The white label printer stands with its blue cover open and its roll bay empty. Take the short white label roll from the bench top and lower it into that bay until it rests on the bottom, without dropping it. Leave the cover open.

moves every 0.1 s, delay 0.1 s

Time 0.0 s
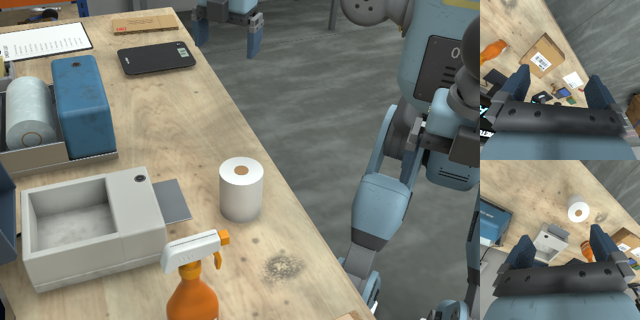C539 R494605460500600500591500458094e487557560 L564601362500600500591500458094e661578357

hold
R501504498499501500500
R503510495498502501500
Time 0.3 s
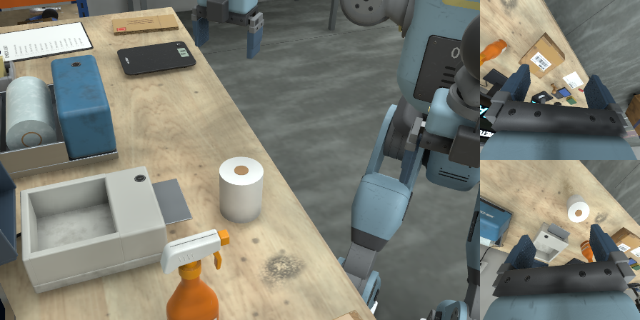C539 R495606460500600499591500458094e487557560 L564601362500600500591500458094e661578357

R505520490497503502500
R508530485496505503500
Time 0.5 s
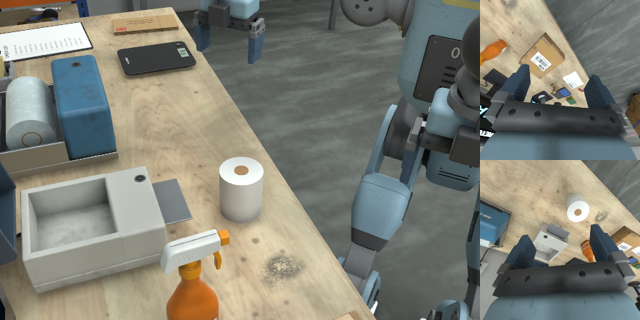C539 R496612457498600497589501455094e486558559 L564601362500600500591500458094e661578357

R510539481494507504500
R511543479493508504500e489500478
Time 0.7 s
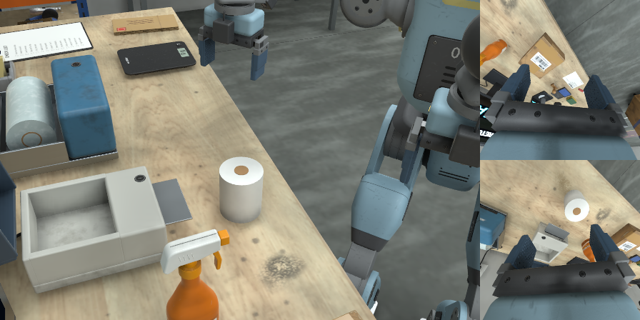C539 R498618454495600493587501451094e483559555 L564601362500600500591500458094e661578357

R512545479493509504500
R512546479492509505500
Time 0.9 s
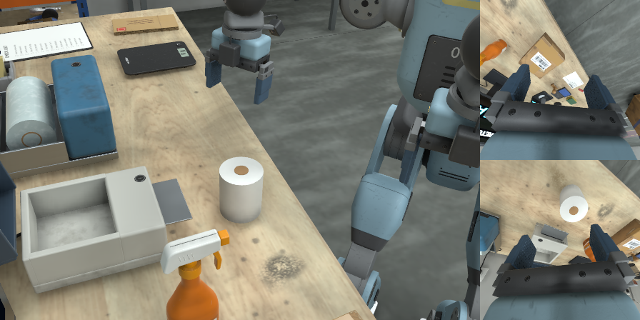C539 R501631448490599488583501444094e481558548 L564601362500600500591500458094e661578357

R511545480492508504500
R508541483493507504500
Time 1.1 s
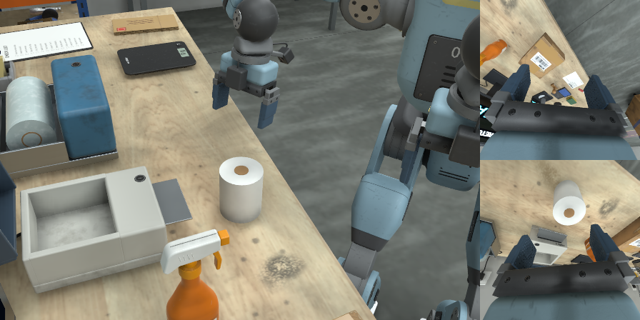C539 R503638445487598484580501440094e478557541 L564601362500600500591500458094e661578357

R506532488495505503500
R504522493
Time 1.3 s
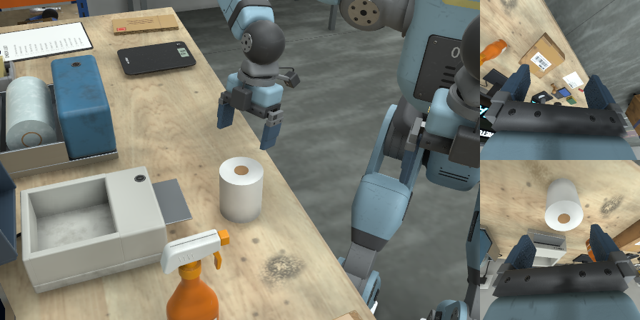C539 R504647442484597481577500436094e476557534 L564601362500600500591500458094e661578357

R502512497499501500500
R500505499
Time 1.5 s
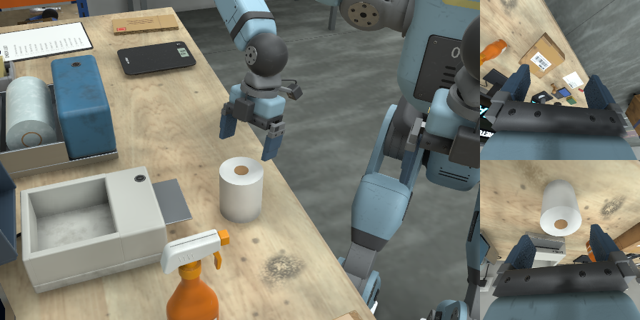C539 R505649441484597481577500436094e476557531 L564601362500600500591500458094e661578357

hold
R500501500
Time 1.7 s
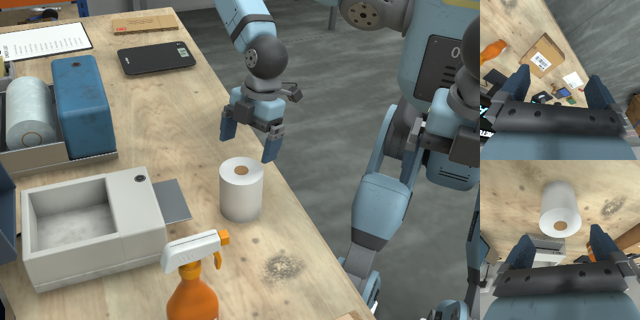C539 R505649441484597481577500436094e476557531 L564601362500600500591500458094e661578357

hold
hold
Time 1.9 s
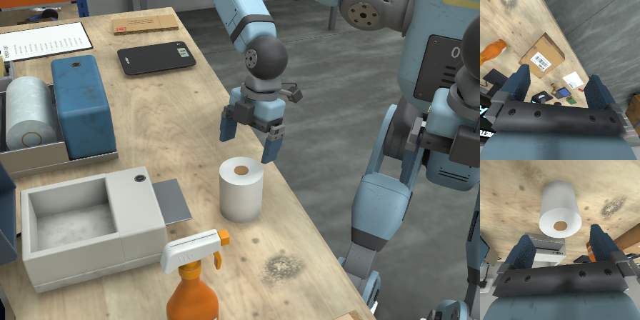C539 R505650441484597480577500436094e476558531 L564601362500600500591500458094e661578357

hold
R499504499
R498510498
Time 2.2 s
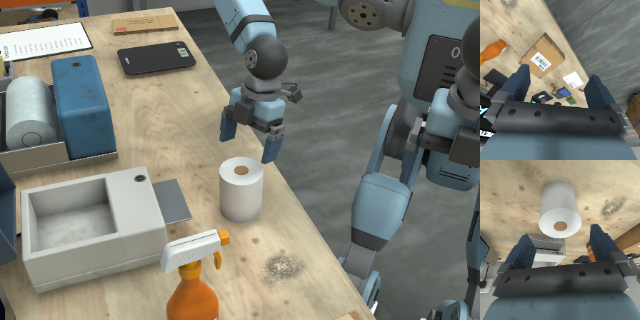C539 R504650441484597480577500436094e475558530 L564601362500600500591500458094e661578357

R497518496
R495523495499499501500
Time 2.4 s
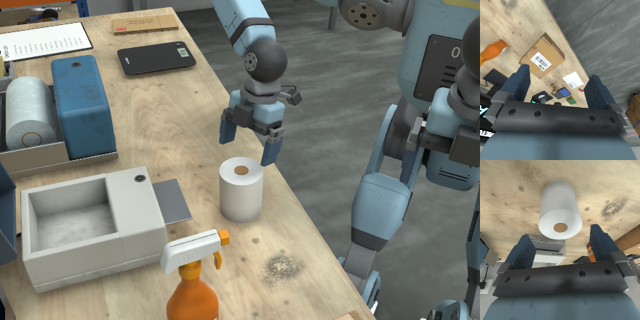C539 R504653441484597481577500436094e475558527 L564601362500600500591500458094e661578357

R495525494
R496526495
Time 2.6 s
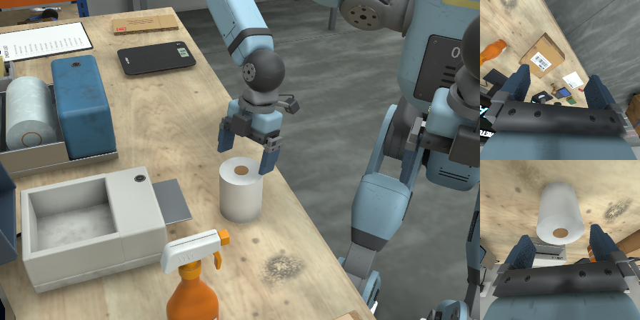C539 R503659439483596480577500437094e473560524 L564601362500600500591500458094e661578357

R496523495
R497518496
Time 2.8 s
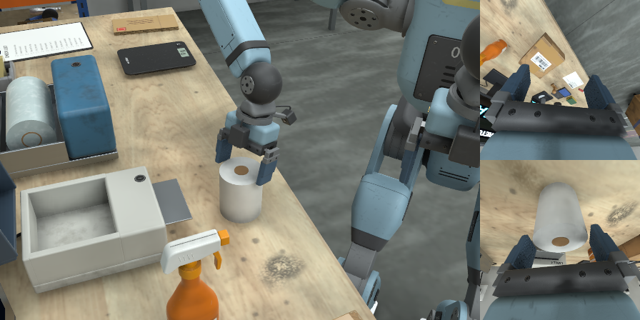C539 R502665438483596480577500437094e472562520 L564601362500600500591500458094e661578357

R498513497
R498510498
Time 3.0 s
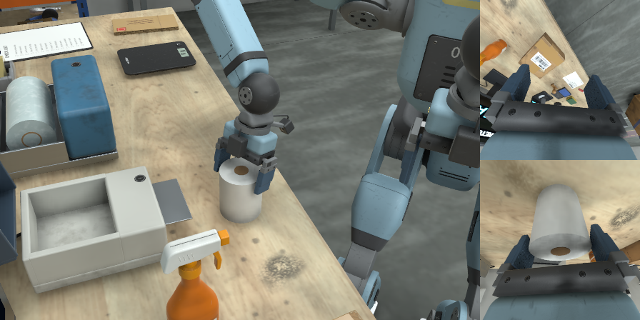C539 R501667437483596480577500437094e472563517 L564601362500600500591500458094e661578357

R499505499
hold
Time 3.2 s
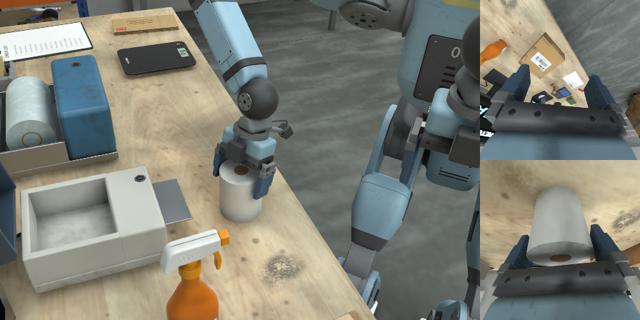C539 R501669437483596480577500437094e472563516 L564601362500600500591500458094e661578357

hold
R500500501500500500477
hold
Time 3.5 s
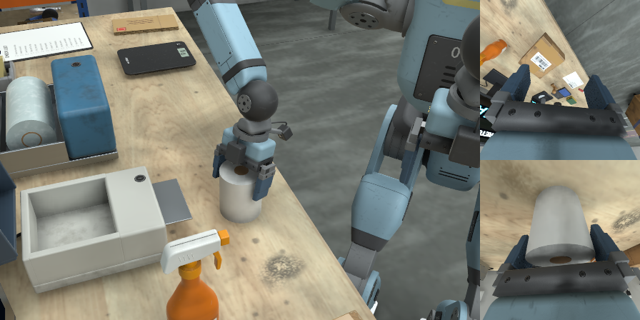C539 R501669437483596480577500437094e472563516 L564601362500600500591500458094e661578357

R500500500
hold
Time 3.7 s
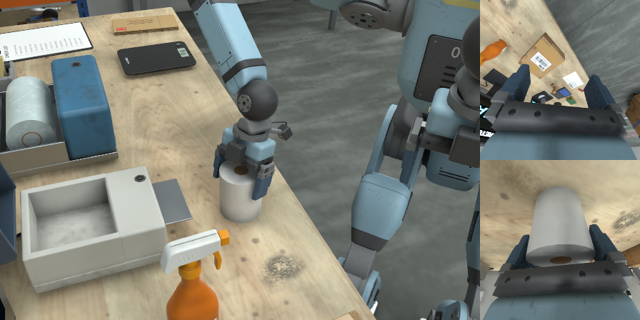C539 R501669437483596480577500437088e472563516 L564601362500600500591500458094e661578357

hold
hold
R500494500
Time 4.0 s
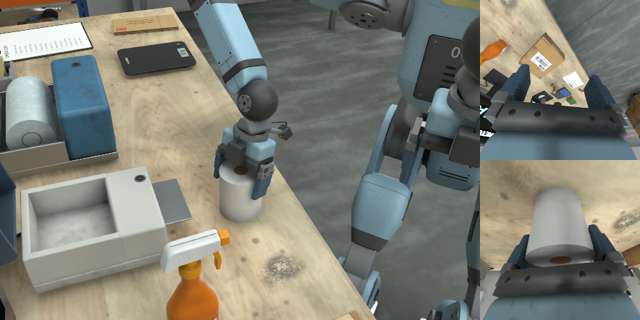C539 R501669437483596480577500437088e472563516 L564601362500600500591500458094e661578357

R499487499
R498477499
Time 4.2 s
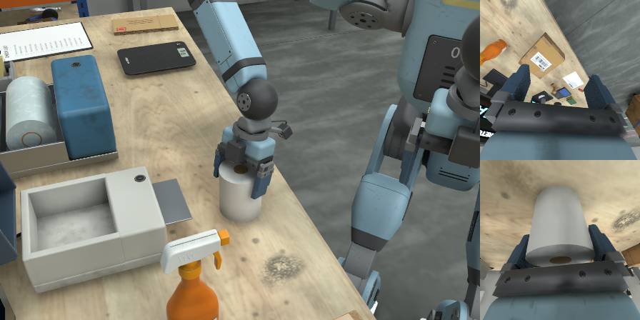C539 R501667437483596480577500437088e472562518 L564601362500600500591500458094e661578357

R498467500500501500500
R497458499500503500500
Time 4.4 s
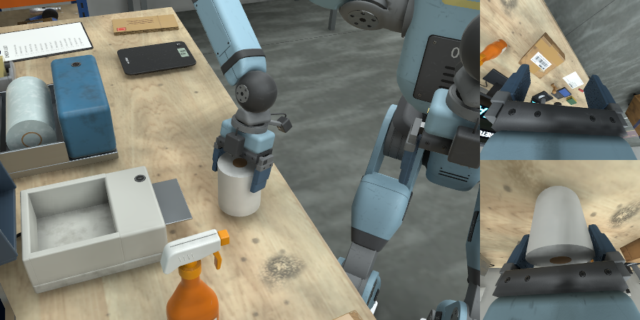C539 R500660437483597480577500436088e473560522 L564601362500600500591500458094e661578357

R493453497500504500500
R485454494500504500500
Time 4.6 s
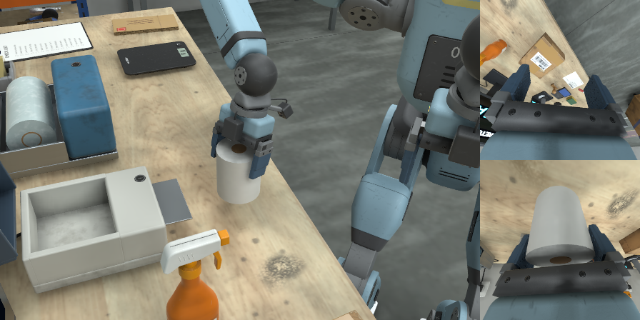C539 R498648436483597480575500433088e475556527 L564601362500600500591500458094e661578357

R476458491500504500500
R466468487500504500500
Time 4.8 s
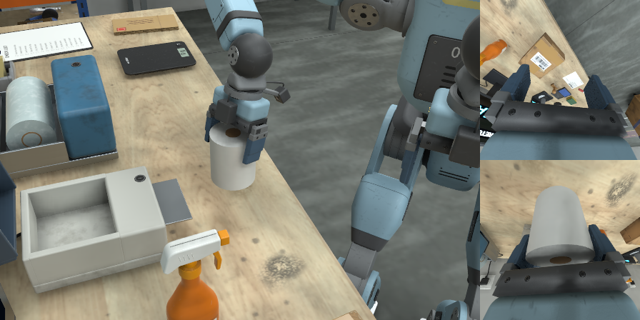C539 R492639434483597481573500431088e477554531 L564601362500600500591500458094e661578357

R459479485500505500500
R455489483500505500500
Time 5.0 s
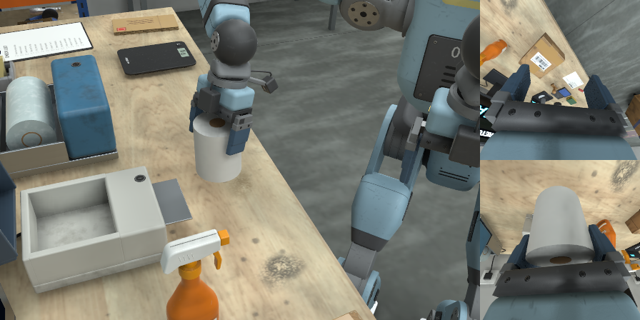C539 R485637431482597482571500429088e477554531 L564601362500600500591500458094e661578357

R454495482500504501500
R453498483500504501500
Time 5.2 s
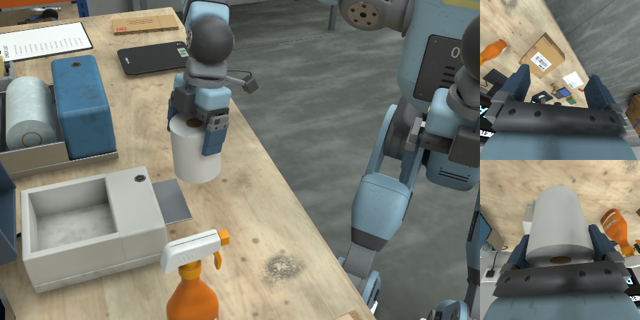C539 R472636426481597483568500426088e477554528 L564601362500600500591500458094e661578357

R453499483500504500500
R453499483499504500500
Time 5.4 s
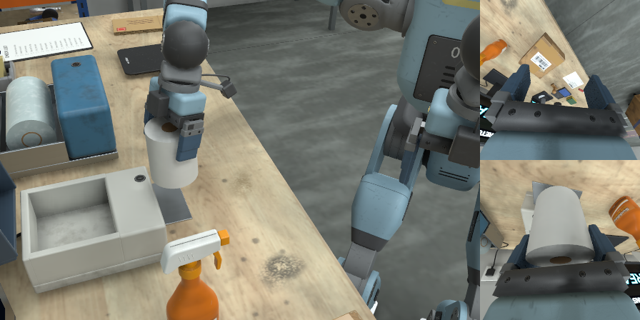C539 R464636424481597483566500425088e476555525 L564601362500600500591500458094e661578357

R453499483499505501500
R454499483500505501500
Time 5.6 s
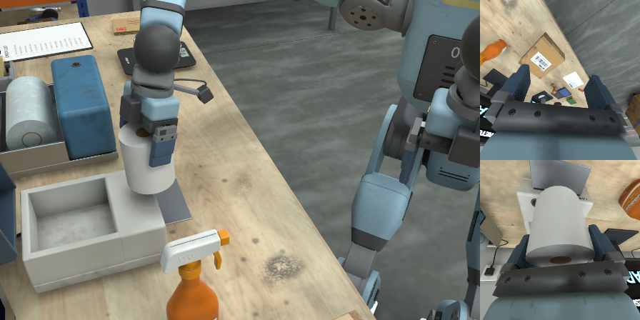C539 R454636420481597483563499423088e475555520 L564601362500600500591500458094e661578357

R454499482500504500500
R454500482500504500500
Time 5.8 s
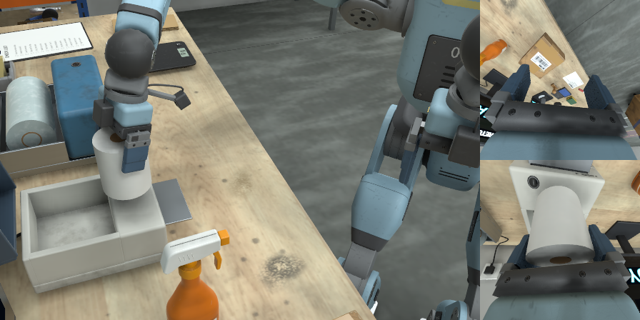C539 R441636415481597484560499420088e475556514 L564601362500600500591500458094e661578357

R456502484500504501500
R462505486
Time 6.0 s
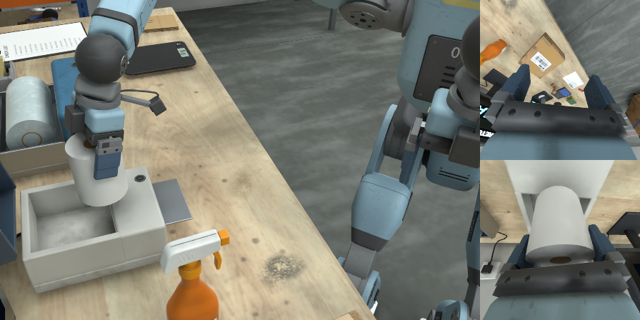C539 R434637412480597485558500419088e474558508 L564601362500600500591500458094e661578357

R470507489500501501500
R480508492
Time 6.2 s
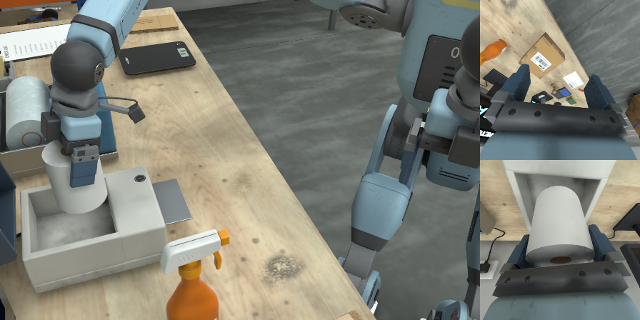C539 R425639409479597486558500418088e473560503 L564601362500600500591500458094e661578357

R488507495
R495503498
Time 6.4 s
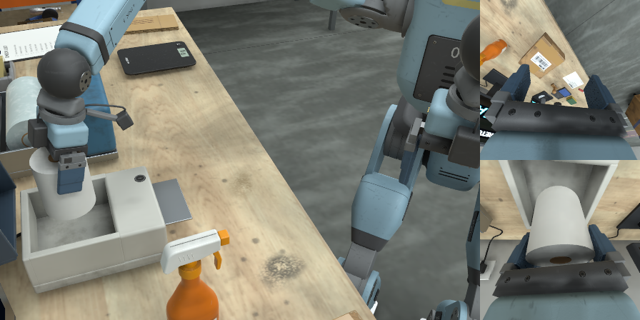C539 R423641408479597485558500418088e473561501 L564601361500600500591500458094e661578357

hold
hold
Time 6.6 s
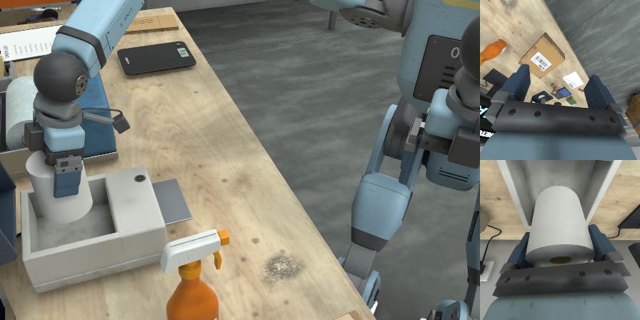C539 R423641408479597485558500418088e473562500 L564601362500600500591500458094e661578357

hold
hold
R501504500
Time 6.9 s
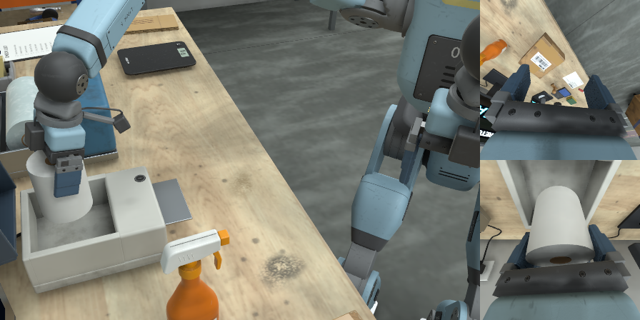C539 R423641408479597485558500418088e473562500 L564601362500600500591500458094e661578357

R502509501
R502515501
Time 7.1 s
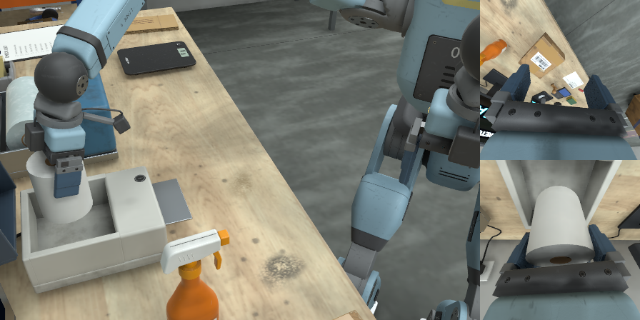C539 R423643408479597485558500418088e473562500 L564601362500600500591500458094e661578357

R502520500
R502523500
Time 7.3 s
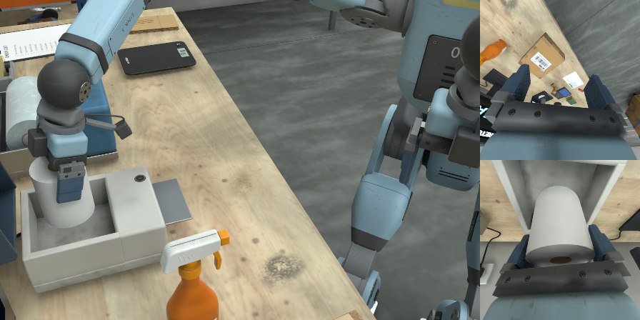C539 R424648408479597485558500418088e472564499 L564601362500600500591500458094e661578357

R501524500
R501522500
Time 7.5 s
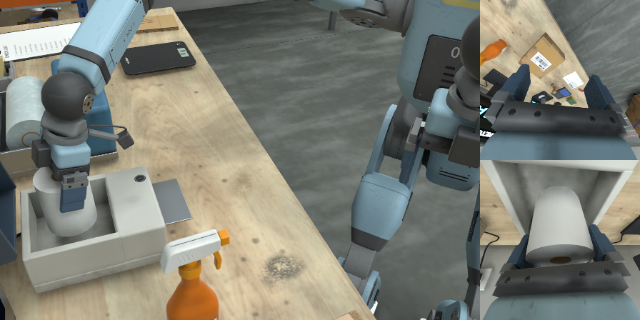C539 R424654408479597485558500418088e472566497 L564601362500600500591500458094e661578357

R501519500
R501513501
